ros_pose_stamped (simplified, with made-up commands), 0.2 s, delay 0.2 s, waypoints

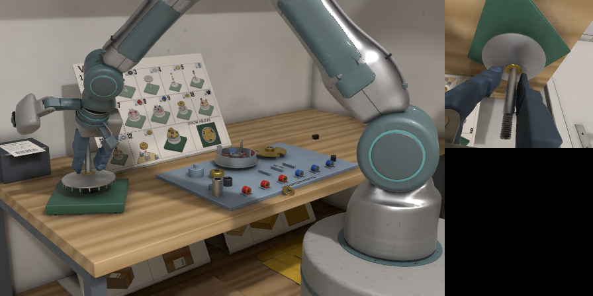R 642 253 84, 51 -2 -86, 21 97 10, 32. Base. Camera -404 795 460, 71 -65 -28, -68 -74 1
pose: {position: {x: 0.6421, y: 0.2534, z: 0.0843}, orientation: {x: 0.115, y: 0.958, z: 0.023, w: 0.262}}
gripper: {position: 0.0317}
base: {forward: 0.0000, left: 0.0000, turn_left: 0.000}

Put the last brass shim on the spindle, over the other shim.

pose: {position: {x: 0.6425, y: 0.2541, z: 0.1237}, orientation: {x: 0.115, y: 0.958, z: 0.024, w: 0.263}}
gripper: {position: 0.0358}
